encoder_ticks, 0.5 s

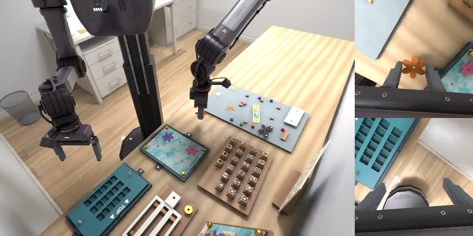R joints 13 -1 -16 95 -19 -99 35, 520 -104 110, 17 -6 -98, -1 -100 6, 110. L joints 75 79 -110 124 -61 -22 31, 299 312 78, 1 0 -100, 99 -16 1, 43. Torso joints 838. Base. Camera 876 243 646, -69 -4 -72, 0 100 -5
2195,2040,1866,3126,1831,921,2445,110,2896,2948,797,3462,1353,1798,2398,43,838,0,0,2048

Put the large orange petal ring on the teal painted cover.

2194,2040,1864,3128,1831,920,2446,110,2929,2595,832,3312,1275,1846,2636,38,838,0,0,2048
